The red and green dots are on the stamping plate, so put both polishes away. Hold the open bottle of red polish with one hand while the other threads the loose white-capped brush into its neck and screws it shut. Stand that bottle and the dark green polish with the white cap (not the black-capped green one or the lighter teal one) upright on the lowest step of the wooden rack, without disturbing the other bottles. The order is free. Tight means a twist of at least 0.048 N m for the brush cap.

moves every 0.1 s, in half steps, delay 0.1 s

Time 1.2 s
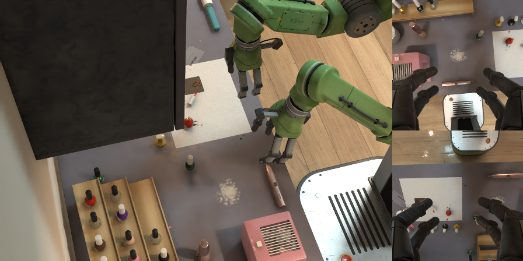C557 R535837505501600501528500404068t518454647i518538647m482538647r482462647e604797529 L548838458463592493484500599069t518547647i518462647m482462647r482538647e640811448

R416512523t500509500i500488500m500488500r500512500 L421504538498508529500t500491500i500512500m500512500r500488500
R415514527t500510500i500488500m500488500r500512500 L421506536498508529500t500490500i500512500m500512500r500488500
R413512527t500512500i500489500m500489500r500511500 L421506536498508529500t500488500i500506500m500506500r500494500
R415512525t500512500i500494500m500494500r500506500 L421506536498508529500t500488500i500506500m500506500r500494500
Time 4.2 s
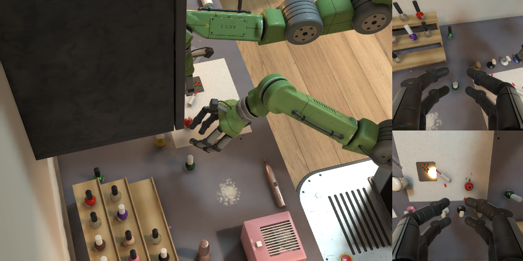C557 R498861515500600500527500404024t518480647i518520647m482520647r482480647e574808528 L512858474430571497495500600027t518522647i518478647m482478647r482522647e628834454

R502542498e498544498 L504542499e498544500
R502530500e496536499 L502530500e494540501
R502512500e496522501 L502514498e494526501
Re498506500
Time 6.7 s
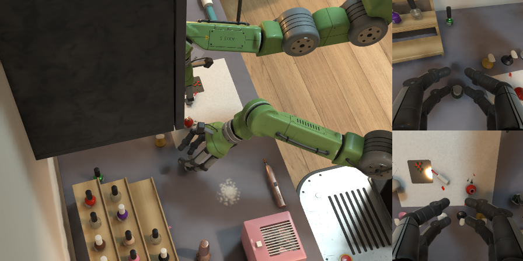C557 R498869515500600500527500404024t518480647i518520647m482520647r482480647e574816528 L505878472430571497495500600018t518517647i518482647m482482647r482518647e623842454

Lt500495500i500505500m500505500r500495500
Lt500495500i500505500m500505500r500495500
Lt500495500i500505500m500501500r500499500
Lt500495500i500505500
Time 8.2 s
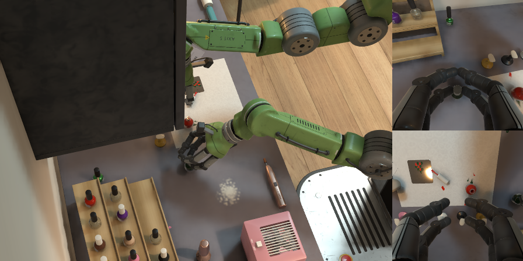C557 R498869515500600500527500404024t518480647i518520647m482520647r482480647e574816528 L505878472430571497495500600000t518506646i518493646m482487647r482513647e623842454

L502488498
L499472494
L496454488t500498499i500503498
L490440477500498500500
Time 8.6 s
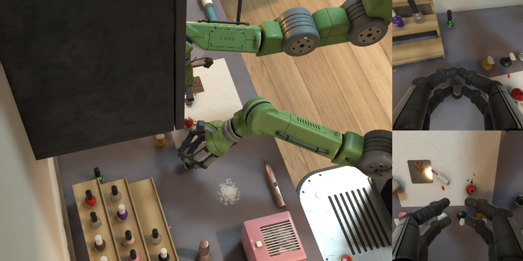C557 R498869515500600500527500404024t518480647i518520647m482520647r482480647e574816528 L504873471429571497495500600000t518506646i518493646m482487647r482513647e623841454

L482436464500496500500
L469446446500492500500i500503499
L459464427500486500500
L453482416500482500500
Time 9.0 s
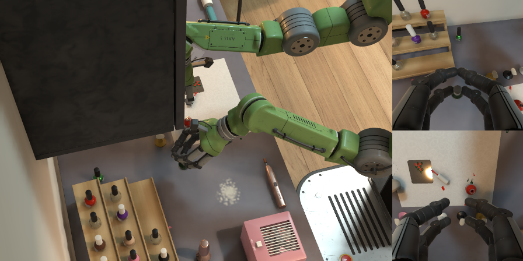C557 R498869515500600500527500404024t518480647i518520647m482520647r482480647e574816528 L498863460430571493489500599000t518506646i518493646m482487647r482513647e616837452

L448492409500480500500
L450494411500480500500
L455496416498482500500
L463496433498484502500
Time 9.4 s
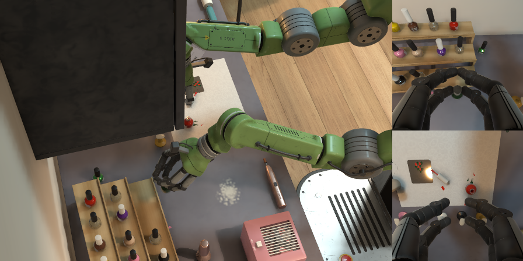C557 R498869515500600500527500404024t518480647i518520647m482520647r482480647e574816528 L487862441432571483476500597000t518506646i518493646m482487647r482513647e606831447

L477496453500488502500
L488498474
hold
L502498498
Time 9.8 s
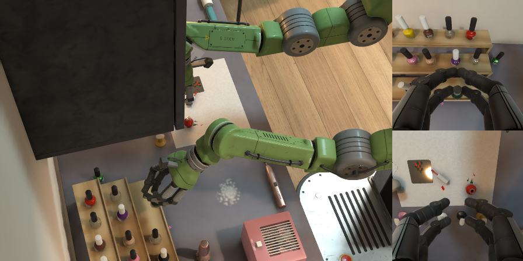C557 R498869515500600500527500404024t518480647i518520647m482520647r482480647e574816528 L483862435433571480471500596000t518506646i518493646m482487647r482513647e603828445

hold
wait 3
L502496502
hold
hold
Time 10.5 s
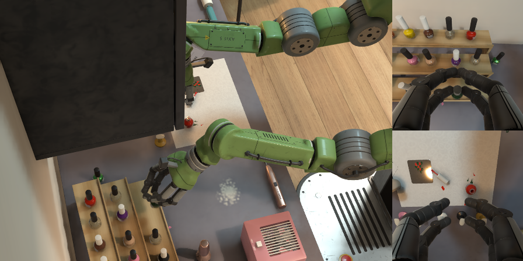C557 R498869515500600500527500404024t518480647i518520647m482520647r482480647e574816528 L483862435432571480471500596000t518506646i518493646m482487647r482513647e603828446

L504498499
hold
L502500500
R503502495 L498504498
R505508491 L495512497
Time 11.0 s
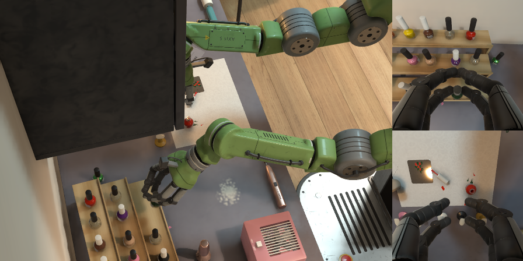C557 R498869515500600500527500404024t518480647i518520647m482520647r482480647e574816528 L483862435432571480471500596000t518506646i518493646m482487647r482513647e602828446

R508518485 L489522492
R509526480 L484534490
R508532474 L485536492
R508534472 L491534493
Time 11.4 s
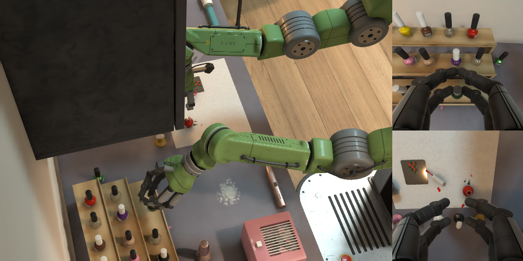C557 R499874511500600500527500404024t518480647i518520647m482520647r482480647e575819527 L480868433433571480471500596000t518506646i518493646m482487647r482513647e600827445

R510536474 L497528496
R511534478 L502520498
R506528487 L504512499
R505522493 L502506500
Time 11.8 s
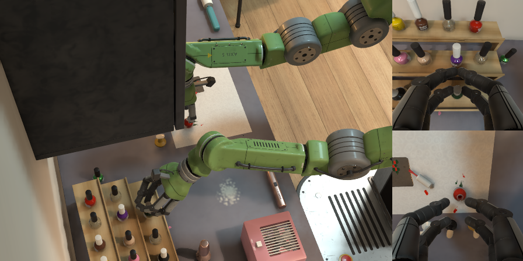C557 R501881506500600500527500404024t518480647i518520647m482520647r482480647e576822525 L479873433432571480471500596000t518506646i518493646m482487647r482513647e599827445

R504516497 L502502500
R504510499
hold
hold
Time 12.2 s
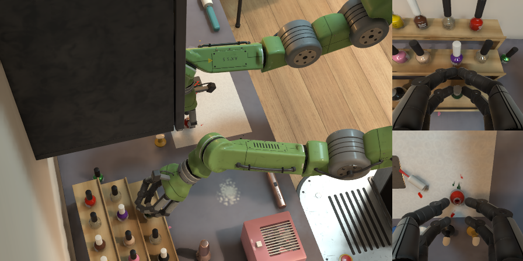C557 R501885506500600500527500404024t518480647i518520647m482520647r482480647e576823525 L479874433432571480471500596000t518506646i518493646m482487646r482513647e599827445

R502498500t500503500i500497500m500497500r500503500
Rt500505500i500495500m500495500r500505500 Lt500502500i500499500m500502499r500497499
Ri500495500m500495500r500505500 Lt500509501i500492501m500497500r500503500
Rt500505500i500495500m500495500r500505500 Lt500514501i500487501m500493500r500507500
Rt500505500i500495500m500495500r500505500 Li500488501m500493500r500508500
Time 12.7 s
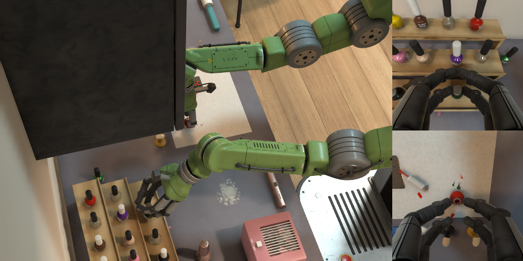C557 R501885506500600500527500404015t518485647i518515647m482515647r482484647e576823525 L479874433432571480471500596006t518511646i518490646m482485646r482515647e599827445

Rt500505500i500495500m500495500r500505500 Lt500507500i500492500r500506500
Rt500505500i500495500m500495500r500505500
Rt500499500i500499500m500494500r500506500
Rm500494500r500506500
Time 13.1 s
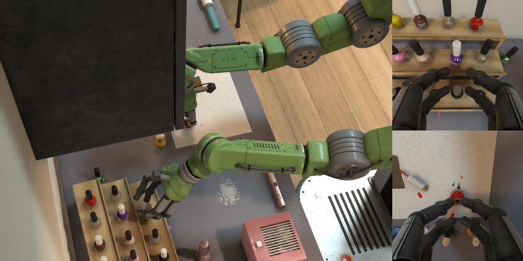C557 R501885506500600500527500404008t518489647i518513648m482510647r482490647e576823525 L479874433432571480471500596025t518520647i518480646m482479647r482521647e599827445

Rt500502499i500497499m500497500r500503500
Rt500509497i500490496m500493496r500507496
Rt500514495i500482492m500487492r500513492
Rt500515493i500477489m500482489r500518489
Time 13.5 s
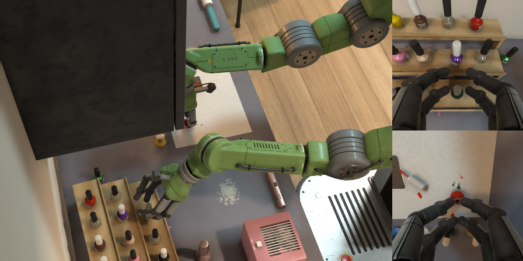C557 R501885506500600500527500404007t518489647i518512647m482506646r482494646e576823525 L479874433432571480471500596025t518521647i518479646m482479647r482521647e599827445

Rm500483491r500517491
hold
hold
hold
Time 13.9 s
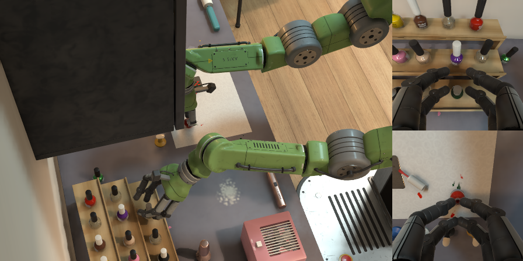C557 R501885506500600500527500404005t518490646i518511647m482505645r482495645e576823525 L479874433432571480471500596025t518521647i518479646m482479647r482521647e599827445

hold
R502496500
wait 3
R504492499 L506492501
R504482499 L512486502
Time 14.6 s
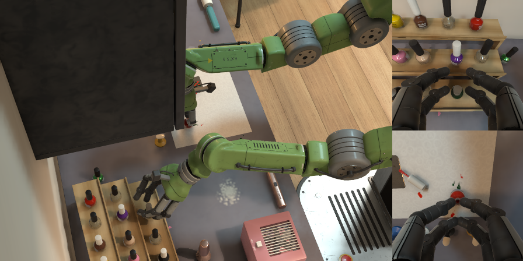C557 R501884506500600500527500404005t518490646i518511647m482505645r482495645e576823525 L479874433432571480471500596025t518521647i518479646m482479647r482521647e599827445

R506464497 L523474507
R509448495 L534464509498500502500t500503500i500497500m500497500r500502500
R513436492500498500500 L548454513497498509500t500509500i500491500m500492500r500508500
R516432487500496500500 L561450513494498515500t500509500m500492500r500508500
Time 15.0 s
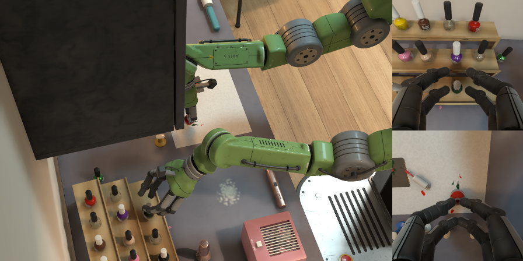C557 R502877505500600500528500404005t518490646i518511647m482505645r482495645e577820524 L484868434431570479471500596028t518522647i518478646m482478647r482522647e606832446

R520440483500490500500 L566448506490500528500
R523456480500484500500 L564452498486502541500m500497500
R525472476502480498500 L559458499484510555500
R526480474502476498500 L552460508484522565500
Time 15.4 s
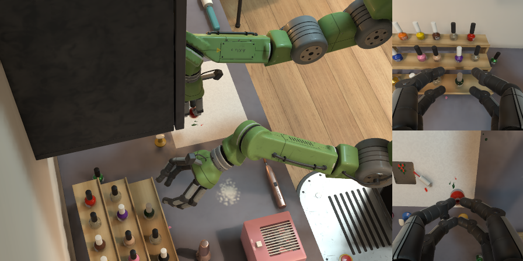C557 R506866502499600499536500407005t518490646i518511647m482505645r482495645e579817523 L497858435417551475472501596043t518530647i518471646m482471647r482529647e627844446

R526484474500474500500 L561462531486536569500
R527486476500476500500 L570462548488542567500
R520490483500484500500 L556476536493530546500
R511494492500492498500 L531490518498514525500
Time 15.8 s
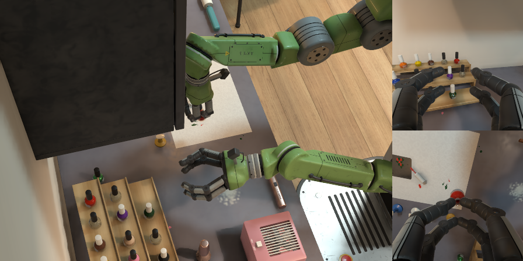C557 R511863496500600500551500414005t518490646i518511647m482505645r482495645e583816521 L508849443400508495495502600044t518530647i518470646m482470647r482530647e649852444

R505498495500496498500 L516496514500510510500
R504498497 L512496512499510506500
R506496497500496500500 L514496512499510504500
R508498499 L518500511501510504500
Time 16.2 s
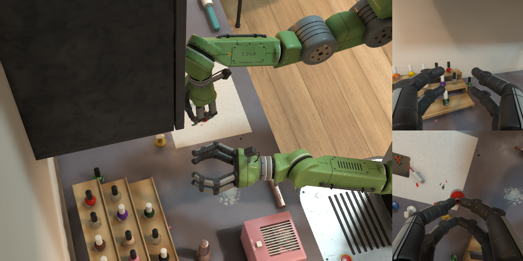C557 R511862495501600500554500416005t518490646i518511647m482505645r482495645e583813521 L511847446400501500500503600044t518530647i518470646m482470647r482530647e652842444

R508498497500496502500 L518500511501510504500
R506498497e498526498 L516500510498508502500e498446498
R504496497498496500500 L512496512499508504500
R504496497 L512498512501506504500
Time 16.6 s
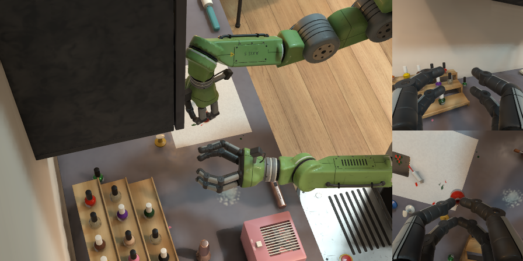C557 R513862495500600500556500417005t518490646i518511647m482505645r482495645e584815521 L515847448400498506506503600044t518530647i518470646m482470647r482530647e653830444

R506496497500496500500 L514500512501506504500
R508496497 L514498512499508504500
R508496497500496500500 L514498510499508504500
R506496497 L514498510501506504500
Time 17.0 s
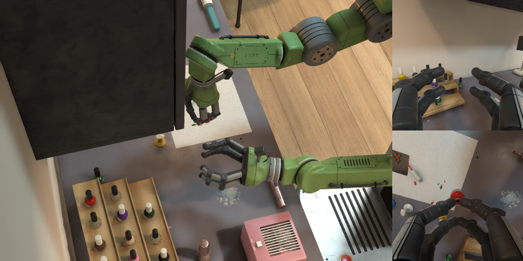C557 R513862494500600500558500418005t518490646i518511647m482505645r482495645e584815520 L517847450401496511511504599044t518530647i518470646m482470647r482530647e654829444

R511494490500492500500 L526518526499514496500
R520490483500484500500 L546550552498528484500
R527486478500478500500 L563572569496538474500e524478500
R529484475500474500500 L568574573495542470500
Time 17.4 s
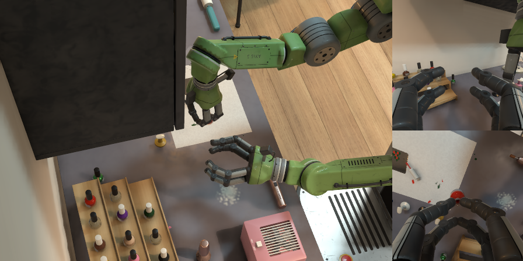C557 R516860491500600500565500424005t518490646i518511647m482505645r482495645e586815520 L524854458403502525525503597044t518530647i518470646m482470647r482530647e658825444

R529484475500476500500 L562560572496542474500e514498500
R525486478500478500500 L554536573498542484500e510514500
R520490483500482500500 L542518562499536492500e506522501
R514490488500488500500 L529504546499528496500e500516500
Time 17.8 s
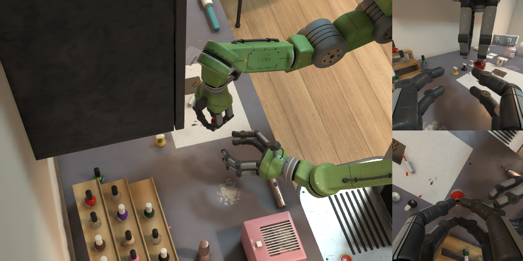C557 R521858487500600500577500436005t518490646i518511647m482505645r482495645e589815518 L536865474415516551551500586044t518530647i518470646m482470647r482530647e661826444

R509496495500494500500 L516498526500518500500e498514500
L508496511
R504498499 L503498504
hold
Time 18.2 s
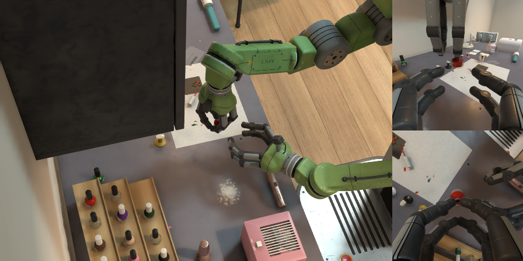C557 R523857485500600500579500439005t518490646i518511647m482505645r482495645e590815518 L539866479421517559560500580044t518530647i518470646m482470647r482530647e661828444

hold
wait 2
R500500502
hold
hold
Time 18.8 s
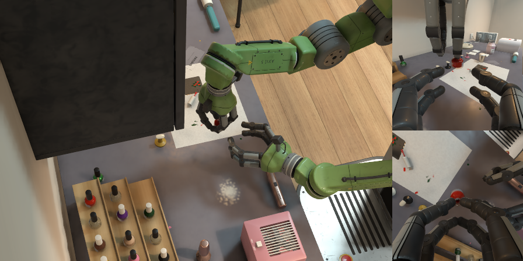C557 R523857485500600500579500439005t518490646i518511647m482505645r482495645e590815518 L539866479421517559560500580044t518530647i518470646m482470647r482530647e661828444

hold
L497500505e498512500
L489502510e492512499
L480504515
L471504521
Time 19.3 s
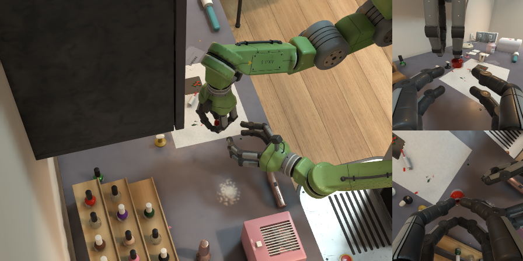C557 R523857485500600500579500439005t518490646i518511647m482505645r482495645e590815518 L537866480421517559560500580044t518530647i518470646m482470647r482530647e659830444

L467508525
L467506525
L475504522
L480502517
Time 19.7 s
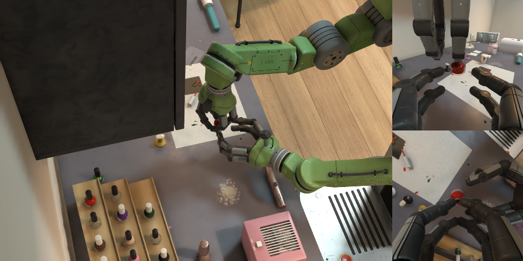C557 R523857485500600500579500439005t518490646i518511647m482505645r482495645e590815518 L530868485421517559560500580044t518530647i518470646m482470647r482530647e652831445

L490500512
L493498507
hold
hold
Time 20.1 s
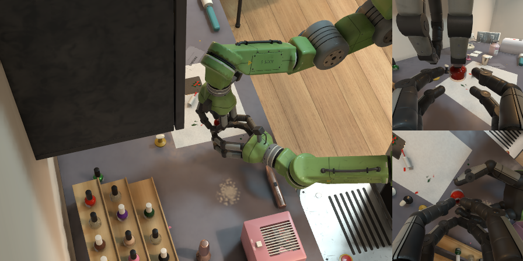C557 R523857485500600500579500439005t518490646i518511647m482505645r482495645e590815518 L527868487421517559560500580044t518530647i518470646m482470647r482530647e649832445

hold
Lt500495500i500505500m500505500r500495500
hold
Lt500495500m500505500r500495500
Lt500495500i500505500m500505500r500495500
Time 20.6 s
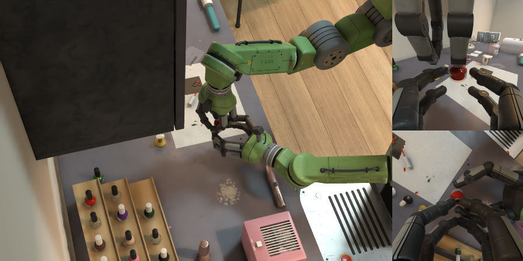C557 R523857485500600500579500439005t518490646i518511647m482505645r482495645e590815518 L527868487421517559560500580035t518525647i518475646m482475647r482525647e649832445

Lt500495500i500505500m500505500r500495500
Lt500495500m500505500r500495500
Lt500495500i500505500m500505500r500495500
Lt500500499i500500501m500505500r500495500
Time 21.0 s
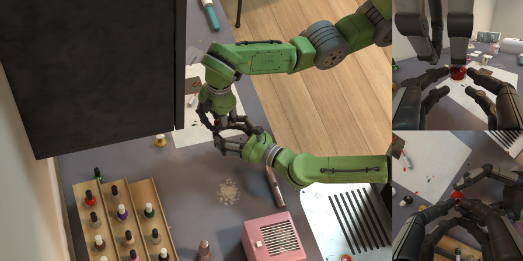C557 R523857485500600500579500439005t518490646i518511647m482505645r482495645e590815518 L527868487421517559560500580027t518521647i518478647m482480647r482520647e649832445

Lt500501500i500499500m500505500r500495500
Lm500505500r500495500
Li500500499m500505500r500495500
Lm500505500r500495500
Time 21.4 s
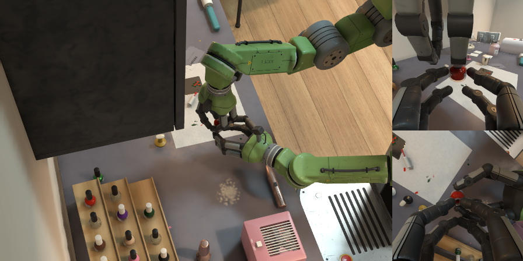C557 R523857485500600500579500439005t518490646i518511647m482505645r482495645e590815518 L527868487421517559560500580029t518522647i518477647m482486647r482514647e649832445

Lm500505500r500495500
Lm500505500r500495500
Lm500505500r500495500
Lm500505500r500494500
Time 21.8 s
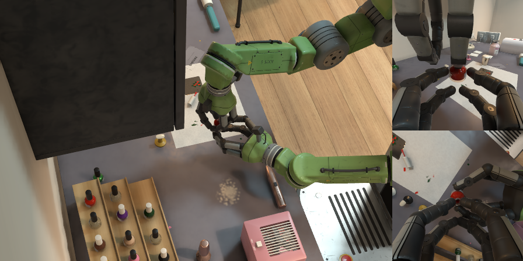C557 R523857485500600500579500439005t518490646i518511647m482505645r482495645e590815518 L527868487421517559560500580028t518522647i518478646m482491647r482509647e649832445

Lt500496499i500505499m500505498r500495498
Lt500487496i500516495m500515492r500485492
Lt500480492i500527489m500525485r500476485
Lt500479491i500529487m500527483r500473483
Lt500479491i500529487
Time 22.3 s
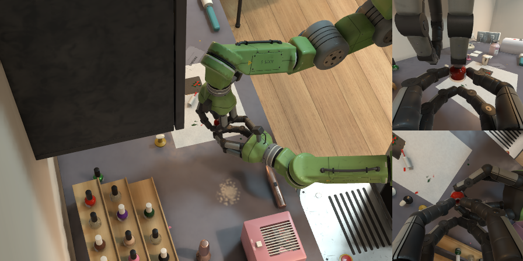C557 R523857485500600500579500439005t518490646i518511647m482505645r482495645e590815518 L527868487421517559560500580023t518519646i518480646m482495645r482505645e649832445

Lm500526484
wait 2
Rt500507497i500488495m500491496r500509496
Rt500501500i500499500m500499500r500501500
Rt500499500i500501500m500501500r500499500
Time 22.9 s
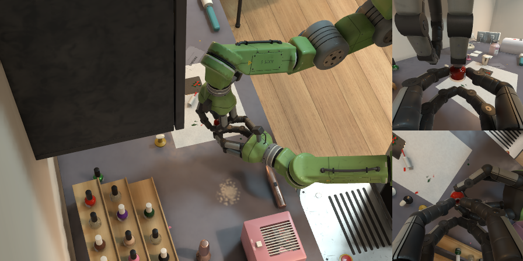C557 R523857485500600500579500439006t518490647i518511647m482506645r482494645e590815518 L527868487421517559560500580022t518518646i518480646m482495645r482505645e649832445

Rt500499500i500502500m500502500r500498500
Rt500498499i500502499m500502499r500498499
Rt500497499i500502499m500502499r500498499
Rt500491499i500507499m500510500r500490500
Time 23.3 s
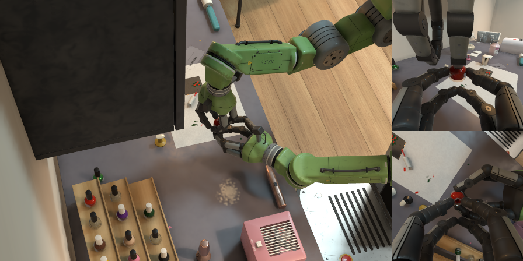C557 R523857485500600500579500439010t518487646i518514647m482508645r482492645e590815518 L527868487421517559560500580022t518518646i518480646m482495645r482505645e649832445

Rt500492500i500507500m500511501r500489501
Rt500495500m500510501r500490501
Rm500506501r500494501
R502494500
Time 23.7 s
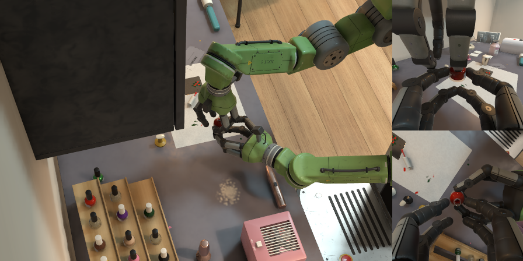C557 R523857485500600500579500439025t518480646i518520647m482518646r482482646e590815518 L527868487421517559560500580022t518518646i518480646m482495645r482505645e649832445

R502488502
R499480508500498500500
R493476521498494500500
R484476543494490503500
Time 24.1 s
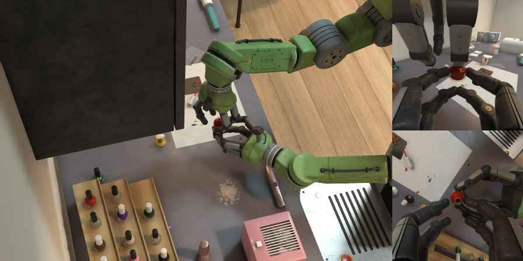C557 R522854486500600500580500440025t518480646i518521647m482520646r482480646e589813519 L527868487421517559560500580022t518518646i518480646m482495645r482505645e649832445

R474488567491486507500
R466498584489484508500
R464508593487482508500
R465520588489482508500
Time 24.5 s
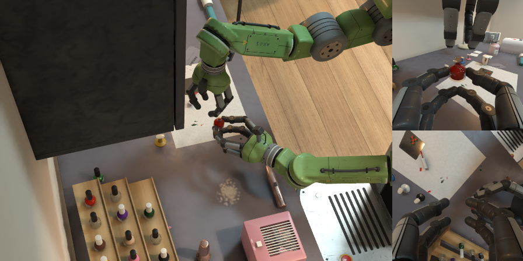C557 R516852500496600492586500448025t518480646i518521647m482520646r482480646e588815527 L527868487421517559560500580022t518518646i518480646m482495645r482505645e649832445

R471538577491484505500
R477554562493488505500
R483570547493490505500
R486576539495492505500
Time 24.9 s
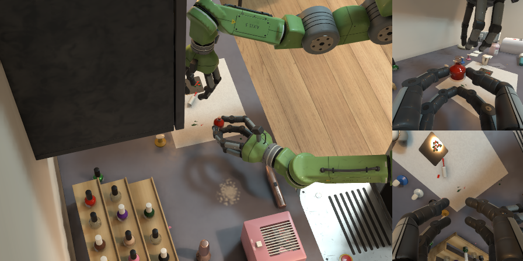C557 R509862516494599485591499458025t518480646i518521647m482520646r482480646e587821534 L527868488421517559560500580022t518518646i518480646m482495645r482505645e649832445

R489574534495494505500
R490560526496496503500
R495542517498496502500
R497524509
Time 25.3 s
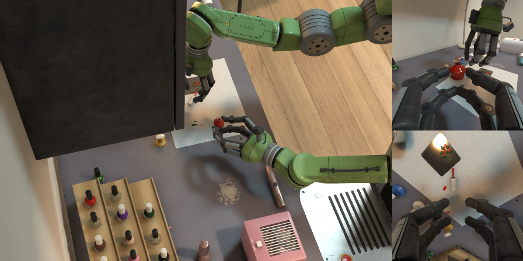C557 R506876522493598481593499462025t518480646i518521647m482520646r482480646e587826537 L527868488421517559560500580022t518518646i518480646m482495645r482505645e649831445

hold
hold
R504498499
hold
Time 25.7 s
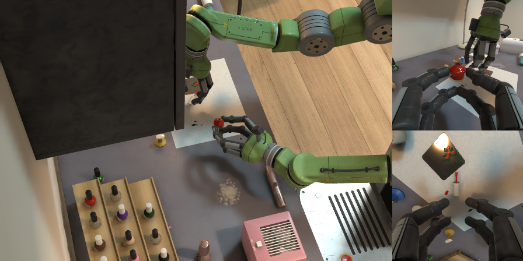C557 R506878523493598481593500463025t518480646i518521647m482520646r482480646e587827537 L527868488421517559560500580022t518518646i518480646m482495645r482505645e649832445

R502502500e498514500 Le500510500
R500510500500502500500e496516501
R500522500500504500500e500512500
R500530500500504500500
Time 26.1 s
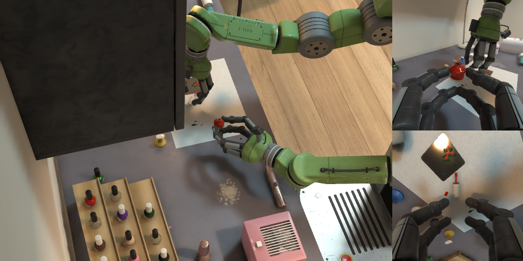C557 R506880523492598481593500462025t518480646i518521647m482520646r482480646e587829537 L527868488421517559560500580022t518518646i518480646m482495645r482505645e650833445

R502538500500504500500
R500536500
R500528500500502502500
R502516500
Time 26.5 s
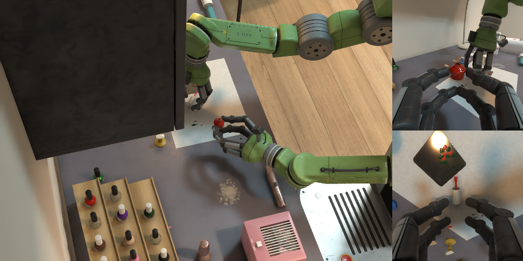C557 R506888523492598481592499460025t518480646i518521647m482520646r482480646e588831537 L527868488421517559560500580022t518518646i518480646m482495645r482505645e650833445

R504508499
hold
hold
hold
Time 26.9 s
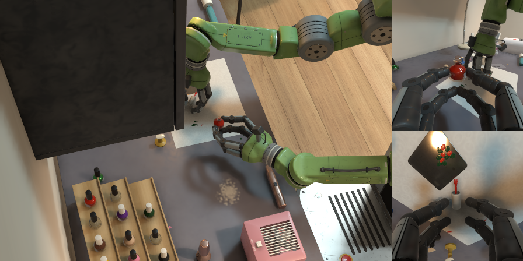C557 R506889523492598481591500460025t518480646i518521647m482520646r482480646e588832537 L527868488421517559560500580022t518518646i518480646m482495645r482505645e650833445

Rt500504500i500495500m500496500r500504500
hold
Rt500504501i500495500m500496500r500504500
Rt500504501i500495500m500495500r500505500
Rt500504500i500495500
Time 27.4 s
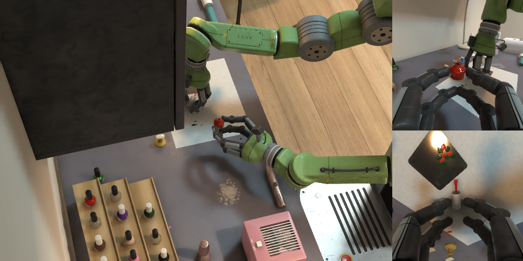C557 R506889523492598481591500460015t518484647i518516647m482516646r482484646e588832537 L527868488421517559560500580022t518518646i518480646m482495645r482505645e650833445

Rt500505500i500495500m500496500r500505500
Rt500506500i500494500m500495500r500505500
Rt500501500i500500499r500505500
Rt500500499i500500499m500495500r500505500
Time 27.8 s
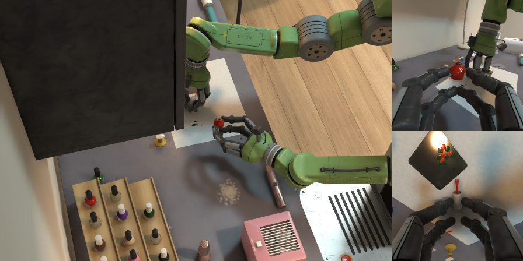C557 R506889523491598481591500460010t518487648i518514648m482511647r482490647e588832537 L527868488421517559560500580022t518518646i518480646m482495645r482505645e650833445

Rm500495500r500505500
Rm500495500r500505500
Rt500504499i500495499m500497499r500503499
Rt500510496i500486494m500488494r500512494
